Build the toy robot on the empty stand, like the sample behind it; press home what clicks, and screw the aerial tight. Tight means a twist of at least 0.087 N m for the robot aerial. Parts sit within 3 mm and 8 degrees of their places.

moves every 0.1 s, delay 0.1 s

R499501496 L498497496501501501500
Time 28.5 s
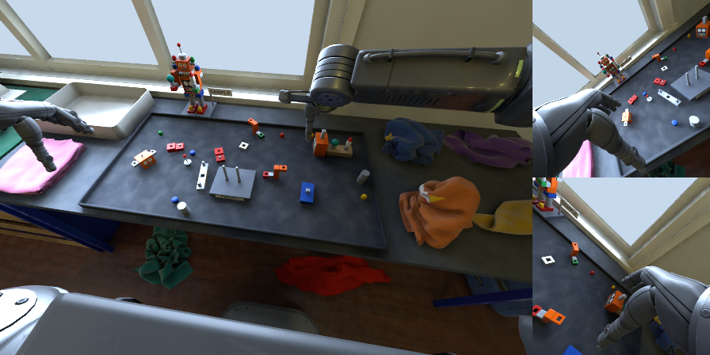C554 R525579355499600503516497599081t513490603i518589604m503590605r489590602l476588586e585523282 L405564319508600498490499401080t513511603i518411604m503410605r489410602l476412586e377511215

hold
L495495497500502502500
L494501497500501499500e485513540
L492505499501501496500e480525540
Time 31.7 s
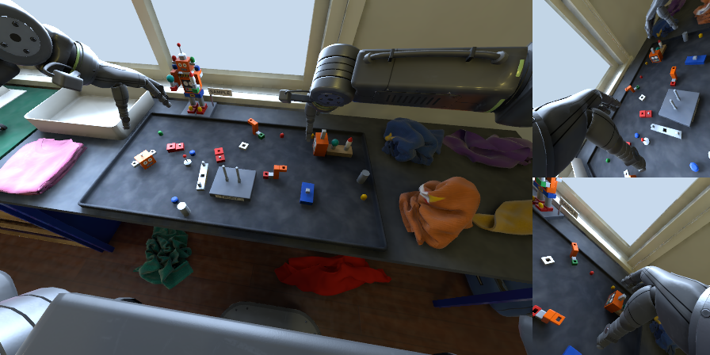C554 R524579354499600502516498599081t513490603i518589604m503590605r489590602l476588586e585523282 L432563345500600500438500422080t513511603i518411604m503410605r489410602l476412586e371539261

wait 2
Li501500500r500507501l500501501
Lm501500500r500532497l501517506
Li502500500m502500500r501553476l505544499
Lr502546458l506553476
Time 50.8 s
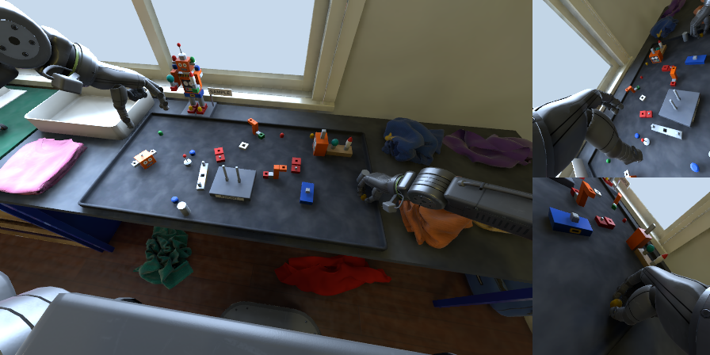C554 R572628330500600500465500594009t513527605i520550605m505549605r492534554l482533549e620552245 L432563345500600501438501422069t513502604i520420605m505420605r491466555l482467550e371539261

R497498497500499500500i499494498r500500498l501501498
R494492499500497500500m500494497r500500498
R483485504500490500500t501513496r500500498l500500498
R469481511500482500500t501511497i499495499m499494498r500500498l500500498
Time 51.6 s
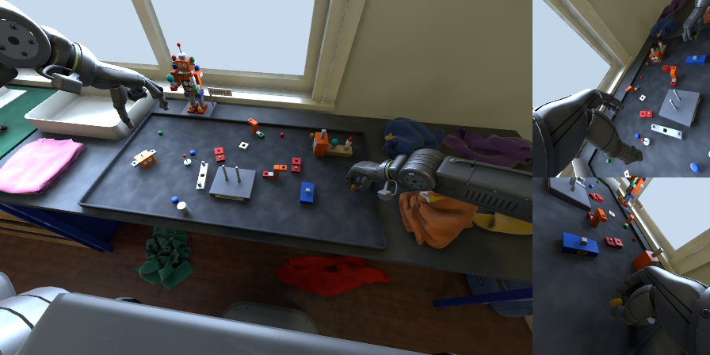C554 R558621337500600500439500579009t513528604i520550605m505549605r492534549l482534544e613548259 L432563344500600501438501422069t513502604i520420605m505420605r491466555l482467550e371539261

R415489530500453501500t500511497i499494498
R414492526500452501500t500512496m500494497r500501499e417533574
R419497518500456502500t501513496i499494498e415535563
R427501509501461503500e416533553
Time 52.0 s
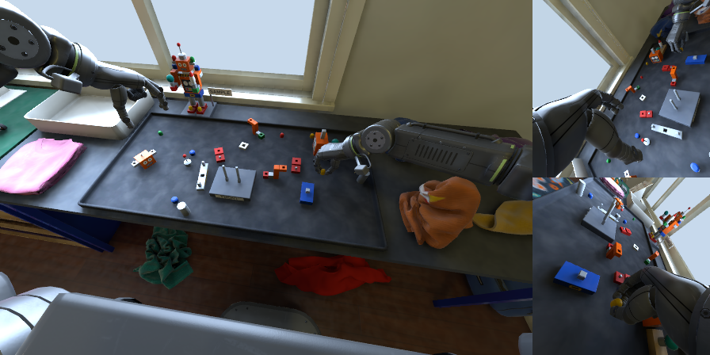C554 R535618350502600499410502543009t513528604i520550605m505549605r492535548l482535543e595552279 L432563344500600501438501422069t513502604i520420605m505420605r491466555l482467550e371539260

R442505499501470503500r499501499
R456507492501477502500
R468506486501484502500
R474504482
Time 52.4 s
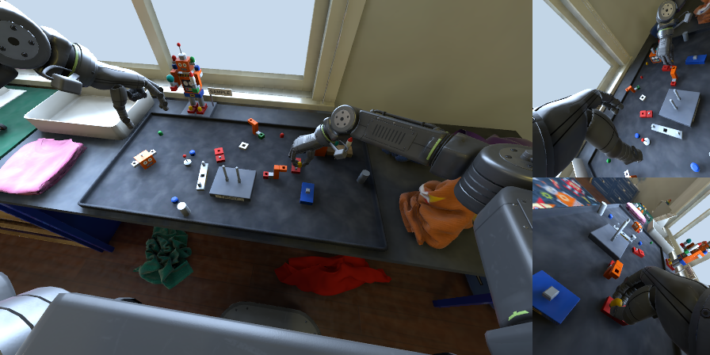C554 R523620356500600500402500519008t513528604i520550605m505549605r491536547l482535543e583558286 L432563344500600501438501422069t513502604i520420605m505420605r491466555l482467550e371539260

Rt501511497m500495498
Rt500509497i499495498m500496498
hold
R479496477500491501500
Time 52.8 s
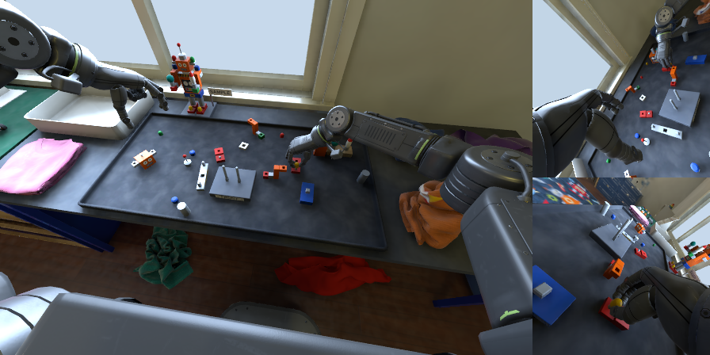C554 R522622357499600500401499517009t513528605i520550605m505549605r491536547l482535543e582559286 L432563344500600501438501422069t513502604i520420605m505420605r491466555l482467550e371539260

Ri499496499
hold
hold
hold
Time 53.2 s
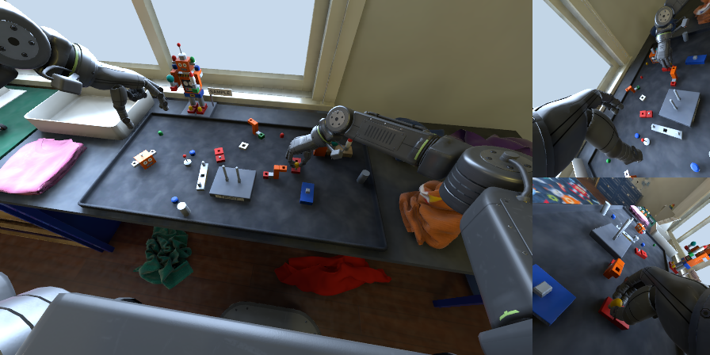C554 R522622357499600500401499517009t512528604i520550605m505549605r491536547l482535543e582559286 L432563344500600501438501422069t513502604i520420605m505420605r491466555l482467550e371539260

hold
R479495476
hold
hold
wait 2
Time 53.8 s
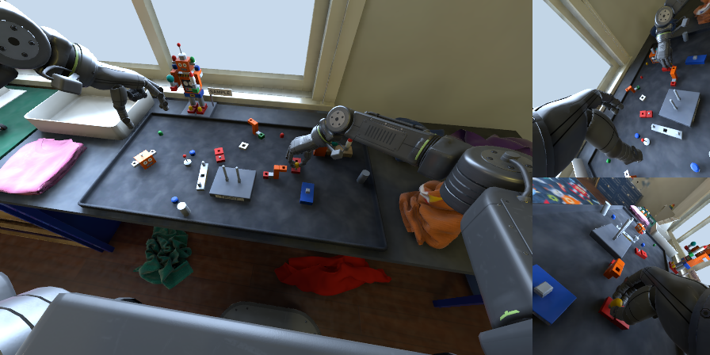C554 R522622357499600500401499517009t512528604i520550605m505549605r491536547l482535543e582559286 L432563344500600501438501422069t513502604i520420605m505420605r491466555l482467550e371539260

R478497476500491502500
R477499476
R477501476
R477502476499491502500
R478502477t501509498i499495498
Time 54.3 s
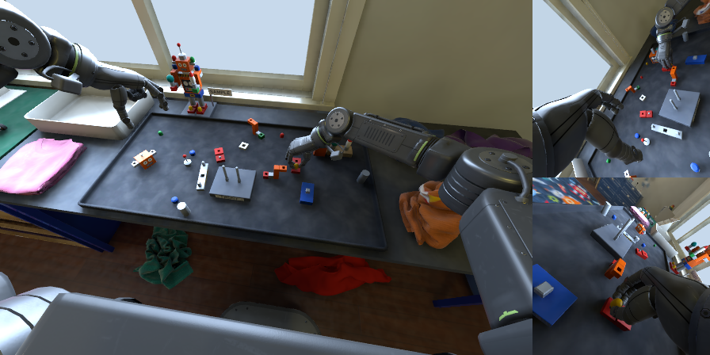C554 R522623357499600500401499516009t512528604i520550605m505549605r491536547l482535543e582560286 L432563344500600501438501422069t513502604i520420605m505420605r491466555l482467550e371539260

R478502477
R478502476
R477499476
hold
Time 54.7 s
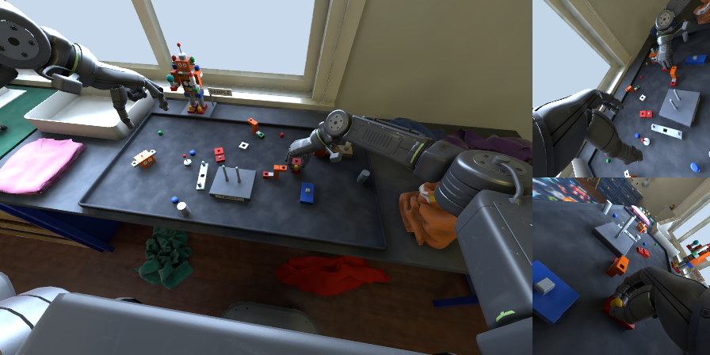C554 R522625357498600499401499516009t513528605i520550605m505549605r491536547l482535543e581561286 L432563344500600501438501422069t513502604i520420605m505420605r491466555l482467550e371539260

R478494476t502511496 L501501497500500500500
R477494476i498495498m500495498
hold
Rt501511497i499494498 L500499497
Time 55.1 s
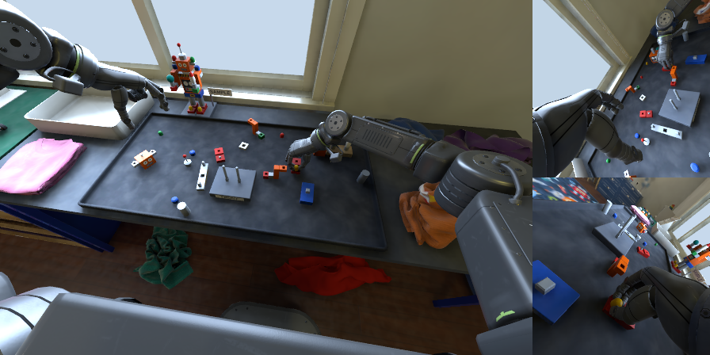C554 R522625357498600499401499516009t513528604i520550605m505549605r491536547l482535543e581561286 L432563344500600501438501422069t513502604i520420605m505420605r491466555l482467550e371539260

hold
hold
Rt500508498i499495499m500496499
R477495477501491502500t500503499i499499499m500499499
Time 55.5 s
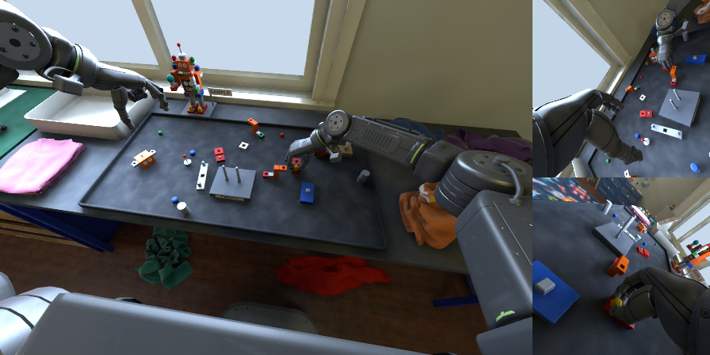C554 R522625357498600499401499516009t513528605i520550605m505549605r491536547l482535543e581561286 L432563344500600501438501422069t513502604i520420605m505420605r491466555l482467550e371539260

Rt500499500i500501500m500501500
Rt500499500i500502500
Rt500498500i500502500m500502500
R477494476t500498500i500503500m500503500
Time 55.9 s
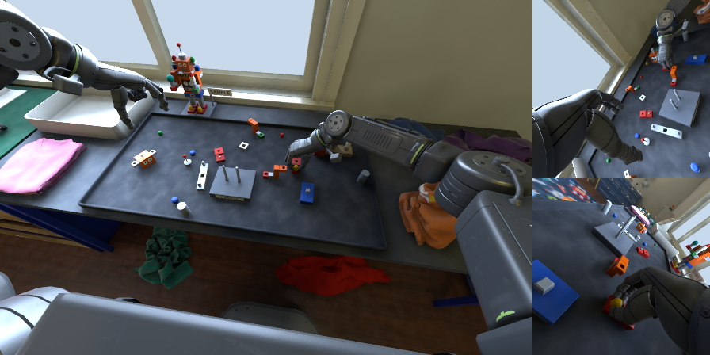C554 R522625357498600500401498516013t513526605i520552605m505550605r491536547l482535543e581561286 L432563344500600501438501422069t513502604i520420605m505420605r491466555l482467550e371539260

Rt500494500i500506500m500508500r500499501l500500501
Ri500505500l501498502
Rr500499505l500499504
Rr500499504l500499503
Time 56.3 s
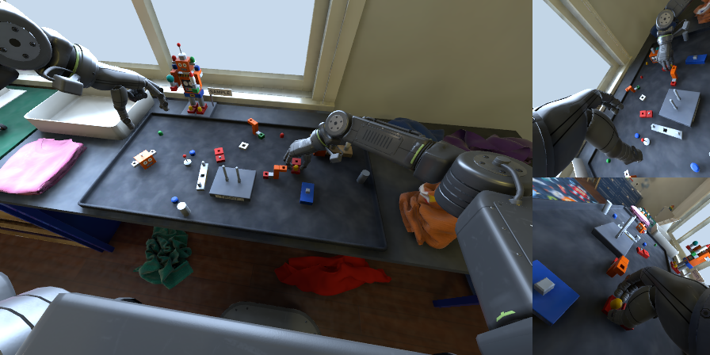C554 R522625357498600500401498516024t513521605i520557605m505558605r491535549l482533545e582561286 L432563344500600501438501422069t513502604i520420605m505420605r491466555l482467550e371539260

Rt499500500
R478491477r501499503l500500501
R479488477l501500501
R479485477l501500501
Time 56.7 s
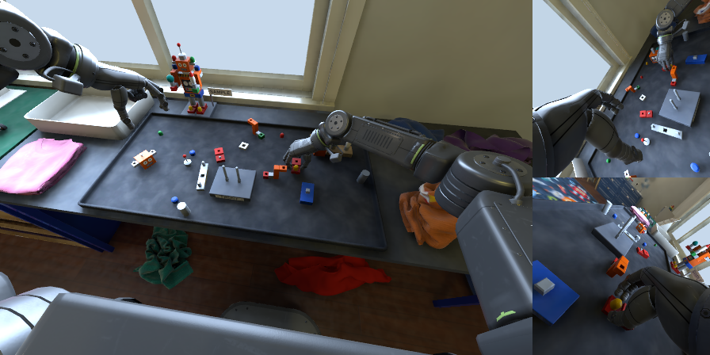C554 R522625357498600500401498516025t512520605i520558605m505558605r492534553l482533547e582561286 L432563344500600501438501422069t513502604i520420605m505420605r491466555l482467550e371539260

R479484477r500500502l501500503
hold
hold
hold
